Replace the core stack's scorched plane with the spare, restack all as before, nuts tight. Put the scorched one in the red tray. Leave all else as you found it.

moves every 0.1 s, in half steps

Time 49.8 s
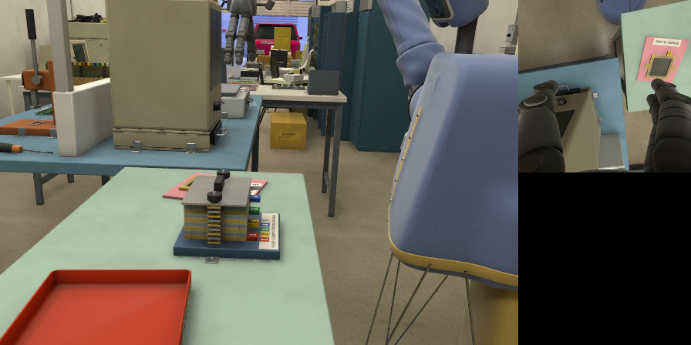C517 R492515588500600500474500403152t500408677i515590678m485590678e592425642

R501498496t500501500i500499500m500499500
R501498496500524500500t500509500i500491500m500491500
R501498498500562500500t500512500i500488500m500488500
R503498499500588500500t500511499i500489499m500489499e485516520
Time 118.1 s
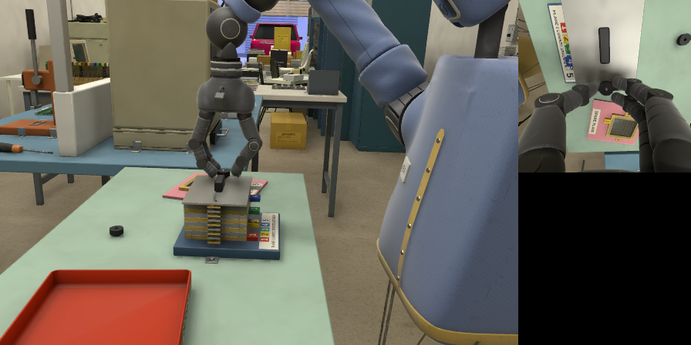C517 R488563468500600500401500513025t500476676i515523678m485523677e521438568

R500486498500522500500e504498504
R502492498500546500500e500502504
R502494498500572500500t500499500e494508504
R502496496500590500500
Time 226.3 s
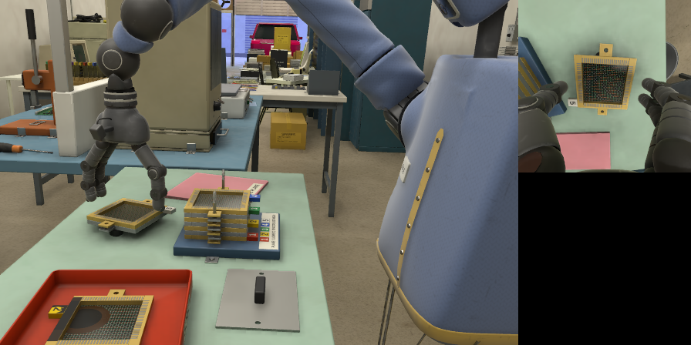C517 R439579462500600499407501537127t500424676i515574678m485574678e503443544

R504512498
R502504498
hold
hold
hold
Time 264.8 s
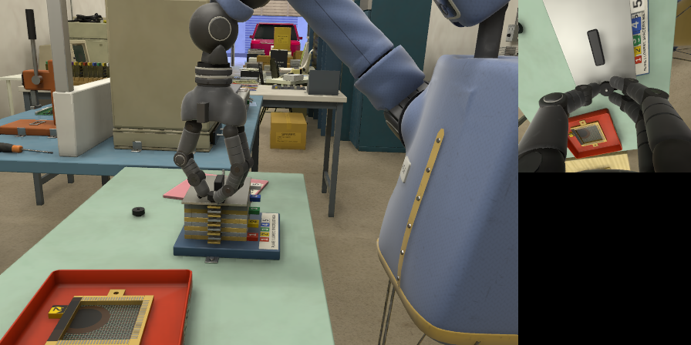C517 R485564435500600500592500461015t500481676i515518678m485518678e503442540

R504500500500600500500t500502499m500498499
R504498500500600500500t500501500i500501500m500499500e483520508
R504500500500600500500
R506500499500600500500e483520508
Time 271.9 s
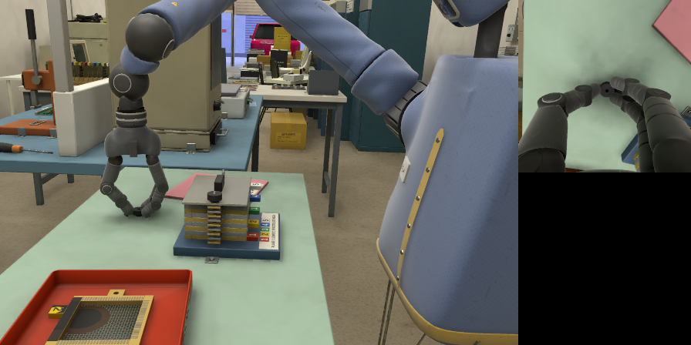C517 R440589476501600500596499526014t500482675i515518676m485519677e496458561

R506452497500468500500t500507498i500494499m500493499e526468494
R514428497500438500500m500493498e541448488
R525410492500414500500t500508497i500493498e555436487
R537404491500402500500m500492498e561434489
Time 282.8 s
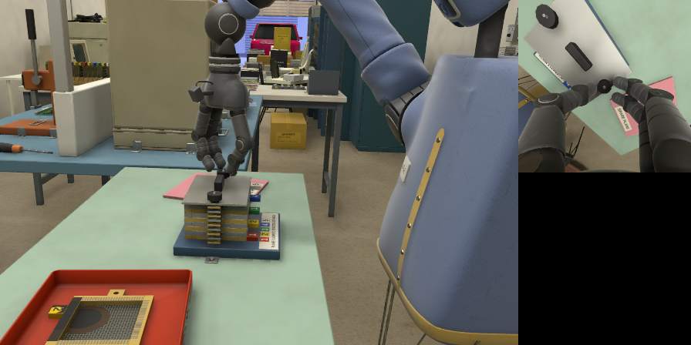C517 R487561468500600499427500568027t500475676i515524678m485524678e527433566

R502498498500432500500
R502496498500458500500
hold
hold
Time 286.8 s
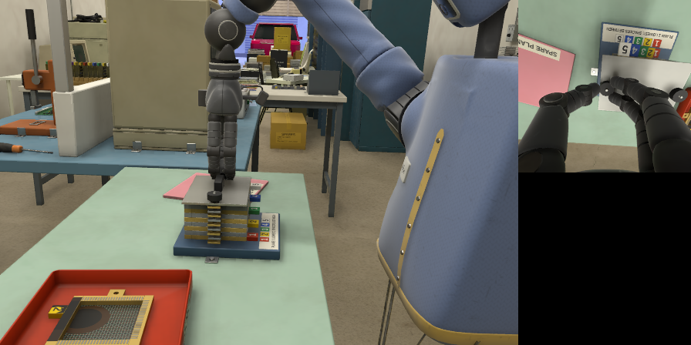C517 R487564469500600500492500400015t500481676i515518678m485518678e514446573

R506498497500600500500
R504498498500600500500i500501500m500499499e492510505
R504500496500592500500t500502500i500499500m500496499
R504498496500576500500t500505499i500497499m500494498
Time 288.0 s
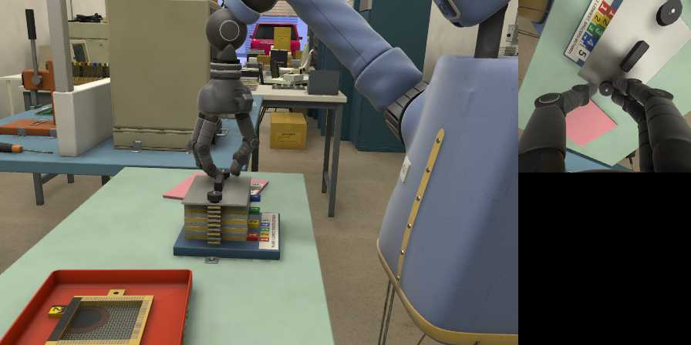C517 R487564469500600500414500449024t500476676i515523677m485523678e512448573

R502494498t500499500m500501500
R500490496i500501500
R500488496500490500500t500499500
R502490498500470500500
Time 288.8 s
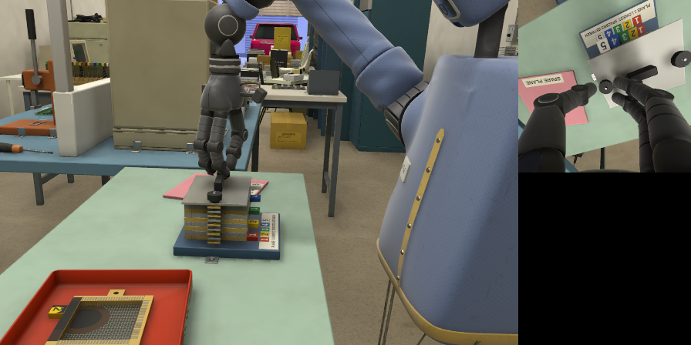C517 R487562469500600500462500408026t500475676i515524678m485524678e514446572

R500498498500398500500e510492501
R500498498500400502500
R502498498500400502500e510490497
R502498498502400500500
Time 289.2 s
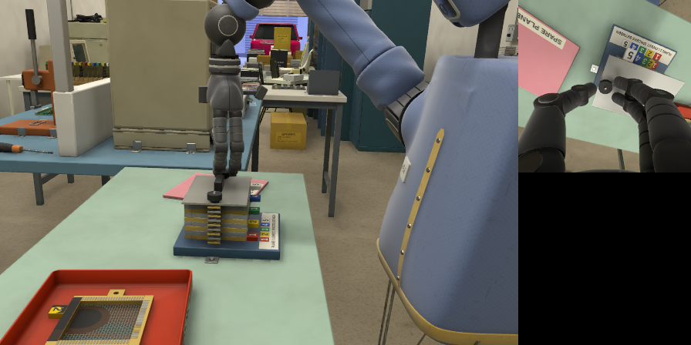C517 R487562469500600500533500406027t500475676i515524678m485524678e516444572

R500496498502400500500e508492497
R500498496500400500500
R502498498500398500500e510492499
R502498498500398500500
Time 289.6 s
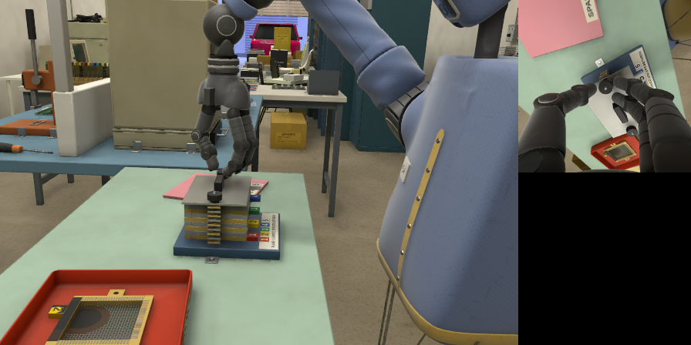C517 R487562469500600500588500452027t500475676i515524678m485524678e518442571

R502496496500400502500e510490495
R502498496500400502500
R502498496502400500500e510490495
R502498498502400500500
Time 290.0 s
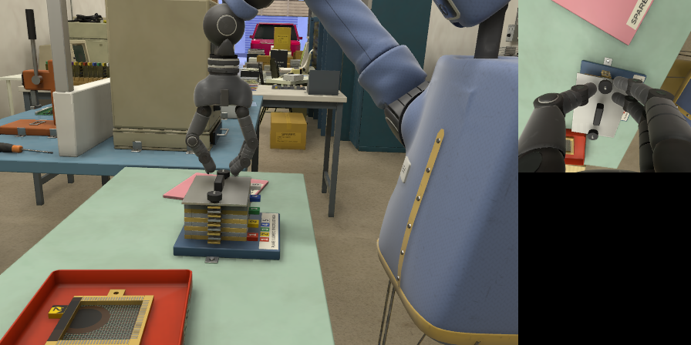C517 R486562468500600500598500522027t500475676i515524678m485524678e520440569

R502498496500400500500e510490495
R504498498500398500500
R504498498500398500500e510490497
R504498498500400502500
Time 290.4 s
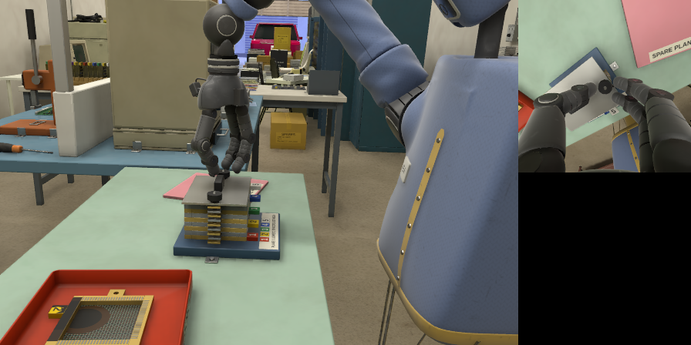C517 R487562468500600500558500581027t500475676i515524678m485524678e522437568

R504496496500400502500e512490497
R504496498500400500500
R502498498502400500500e510490495
R502498498502400500500
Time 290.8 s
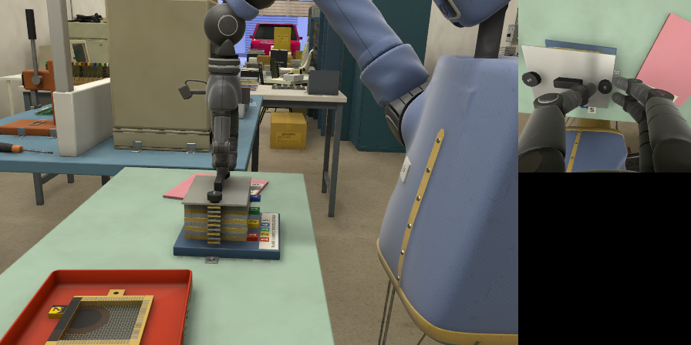C517 R487562468500600500490500599027t500475676i515524678m485524678e524435566

R504498498500400500500e512490495
R504498498500400500500
R504498500500402500500
R502498498500418500500e510494497
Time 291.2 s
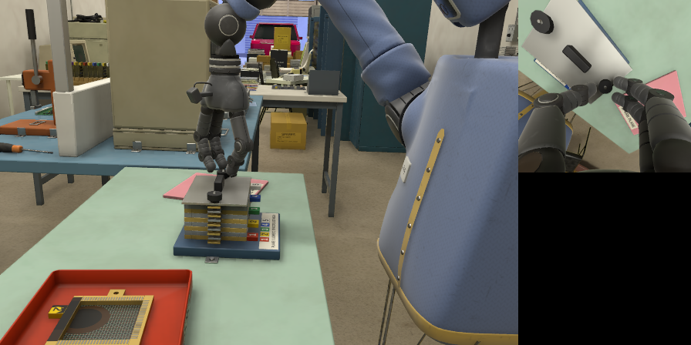C517 R487562468500600500427500569027t500475676i515524678m485524678e526433565

R502498498500438500500
R502496498500464502500
hold
hold
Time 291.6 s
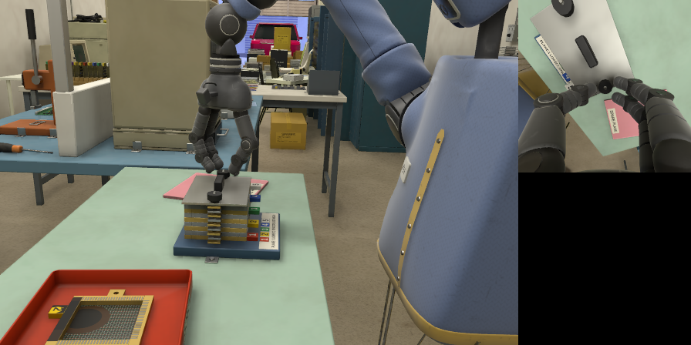C517 R487562468499600500414500551027t500475676i515524678m485524678e528432564

hold
R504508498t500499500i500501500
R506516497500500498500t500504499i500497499m500496499
R506514497t500502500i500498500m500497500
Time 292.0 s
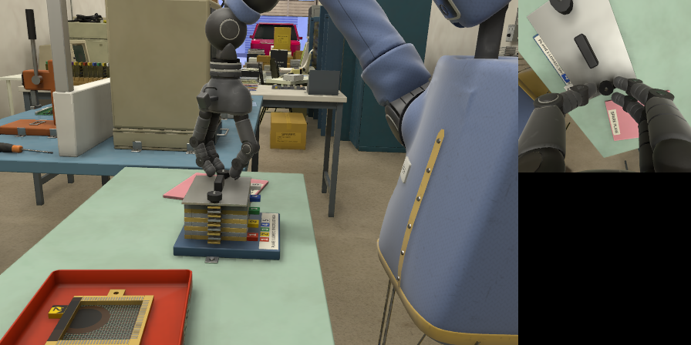C517 R488564468500600500414501551024t500476676i515523677m485522678e527432564

Rt500503501i500497501m500496501
Rt500503501i500497501m500496501
Rt500503501i500496501m500496500
Rt500502500i500498500m500498499
Rt500511496i500491497m500490496
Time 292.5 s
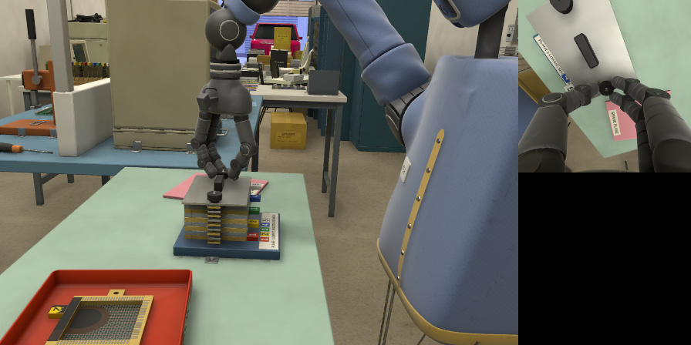C517 R488564468500600499414501551018t500479677i515520678m485519678e526433565

Rt500521490i500483493m500482493
R502500498502504500500t500523488i500481492m500480492
R502498498502522500500t500522490i500482493
R500498496500544500500e494504504
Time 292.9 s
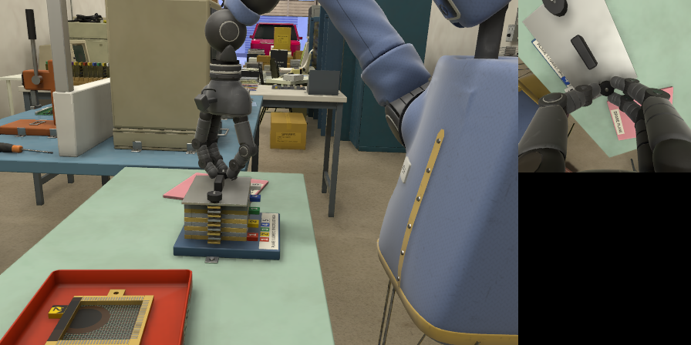C517 R488564468501600500420500560013t500482675i515518677m485516677e526433564

R500498498500570500500t500522490
R500498498500588500500m500483493
R500498496500598500500e487514509
R498498498500600500500t500521491i500483494m500485494
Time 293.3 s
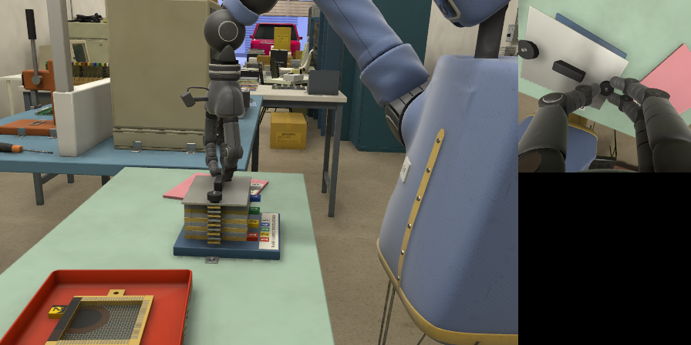C517 R487564468501600500471501596013t500481675i515518677m485515677e524435565

R498498498502600502500i500484494e489512507
R498498500502598500500e489512507
R500498500500598500500t500519492i500486495m500487495
R500500500500600500500e489512509
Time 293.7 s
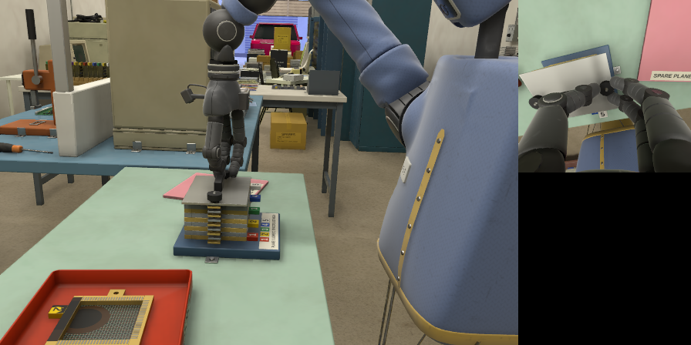C517 R487564468501600499540500592013t500481676i515518677m485515677e521437567

R500500502500600500500t500518492i500486495
R500498502502598500500m500488495
R500500502502598500500e489512507
R500500502502600500500
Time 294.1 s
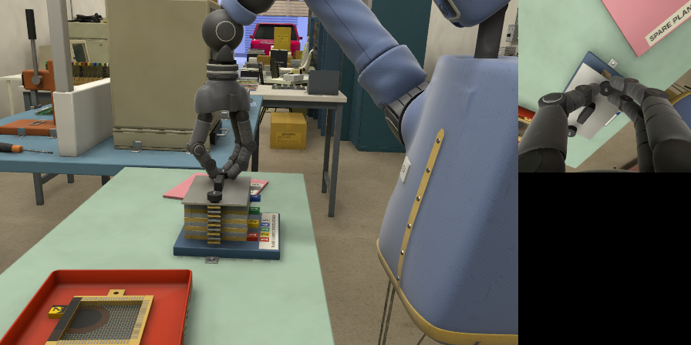C517 R486564468501600499590500544013t500481676i515518677m485516677e519440568

R502500502502600500500e491512509
R502500504500598500500
R504500504500598500500e491512511
R504500504502600500500
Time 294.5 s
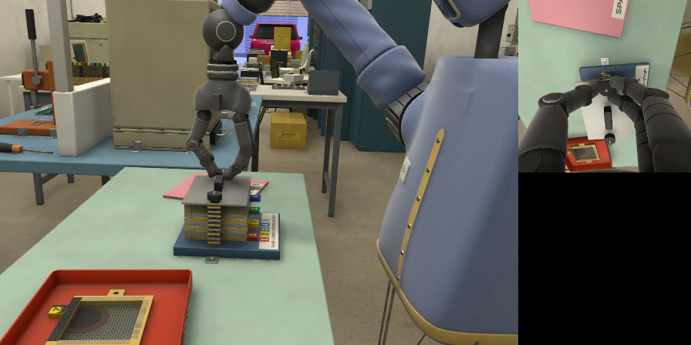C517 R486564468500600499597500474013t500481676i515517677m485516677e518442570

R504500502502600500500e491512507
R504500502500598500500
R506500501500598500500e493514511
R506500501500600500500
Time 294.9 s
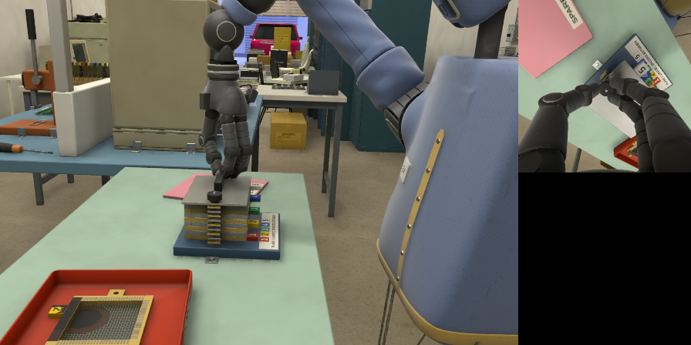C517 R486564469500600500557500418013t500481676i515517677m485516677e516444571

R506500499500600500500e491510507
R506500499500600498500
R506500499502600498500e490510501
R506500497502598500500
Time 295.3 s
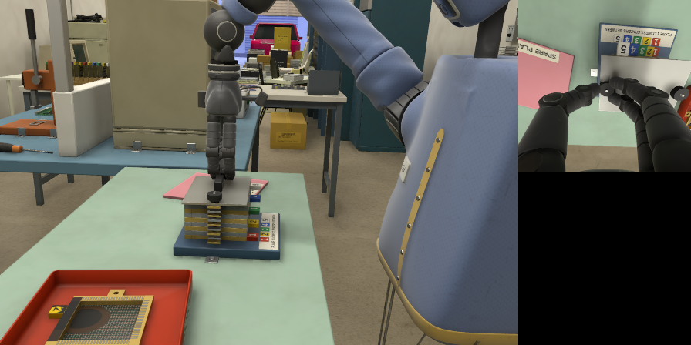C517 R487564469501600499497499400012t500482675i515517677m485517677e514446573

R506500497502598500500e492508501
R506500497502598500500t500518492i500488495m500486495
R504500498502588500500
R504500498502572500500e492508501
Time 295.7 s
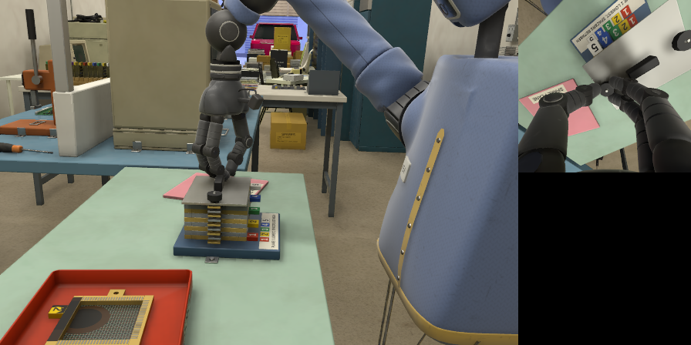C517 R487564469500600499431499428012t500482675i515517677m485517677e513448573

R504500498502546500500t500516493
R502500498502520500500
hold
hold
Rt500512496i500492497m500490497
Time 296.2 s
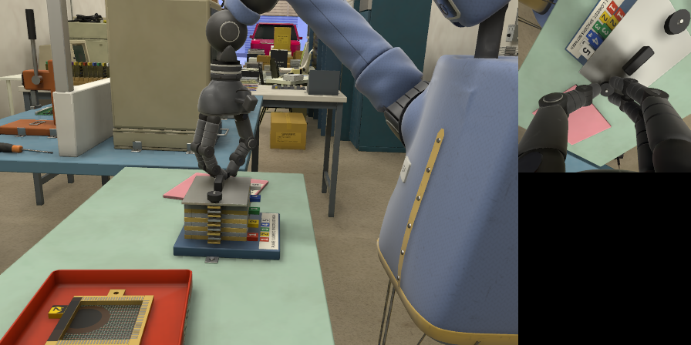C517 R488564469500600500421500439012t500482675i515517677m485517677e512448573

Rt500503499i500498499m500497499
R502498498t500499500i500501500m500501500
Rt500498500i500502500m500502500
Rt500497500i500503500m500503500
Rt500497500i500503500m500503500
Rt500497500i500503500m500503500
Rm500503500
R502498498i500502500
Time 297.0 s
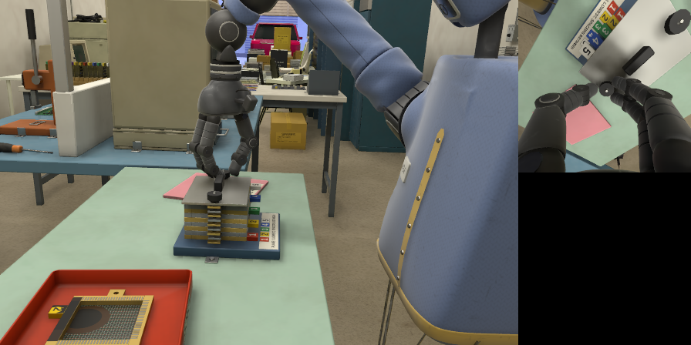C517 R488564469500600500421500438022t500477676i515521677m485522677e512448573

R500492496m500502500
R500488496500496500500t500501500
R500488496500478500500t500499500
R502492498500454500500i500501500e508496503
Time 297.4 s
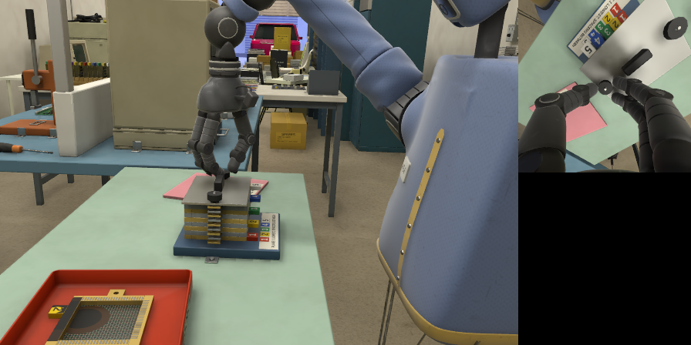C517 R487563469500600500428500430024t500477676i515523677m485523677e513448573

R502494500500428500500t500498501i500501501e510492501
R502496500500410500500
R500496498500402500500m500501501e508492499
R500498498500402500500
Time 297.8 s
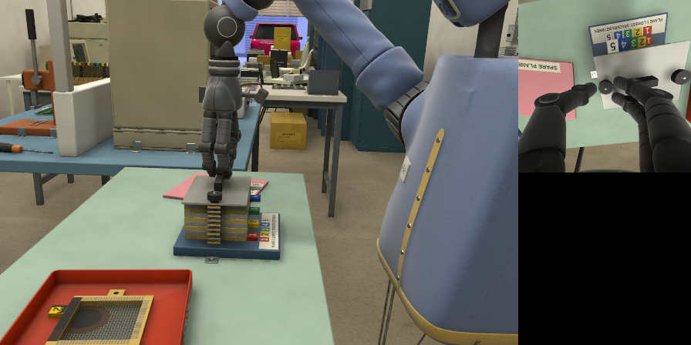C517 R487562469500600500484500401027t500475677i515524678m485524678e515446572

R502496498500402500500e510492497
R502498498500400500500
R500498498500400500500e508492497
R500498498500402500500
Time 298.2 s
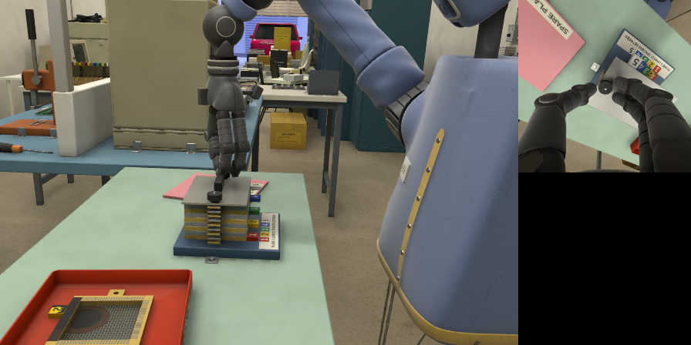C517 R487562469501600500553499415027t500475677i515524678m485524678e517444571

R502496498500416502500
R502498498500438502500e506494497
R502498498500462500500
R502498498500480500500
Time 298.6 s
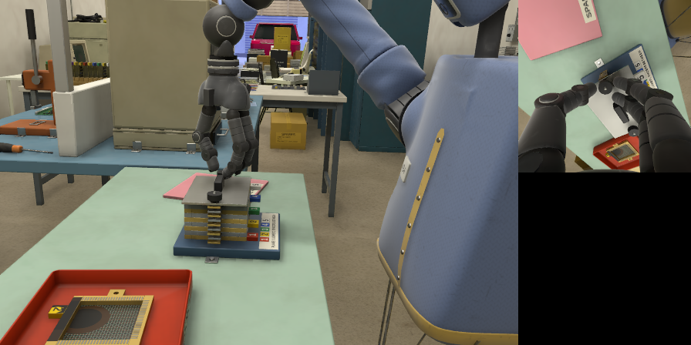C517 R487562469501600500582499443027t500475677i515524678m485524678e518442570

R502498498
hold
hold
R502506498t500501500i500499500m500498500
R500512500502500502500t500504500i500495500m500495500
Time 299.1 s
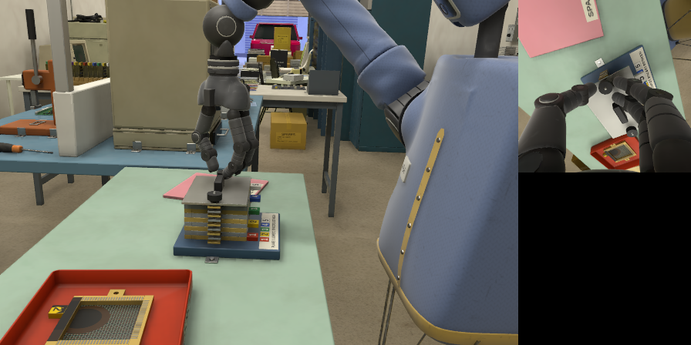C517 R487563469500600500583499444026t500475677i515524678m485524678e518442571

R500510500t500505500i500495500m500494500
Rt500505500i500495500m500494500
Rt500503499i500498499m500497499
Rt500512495i500491496m500490496
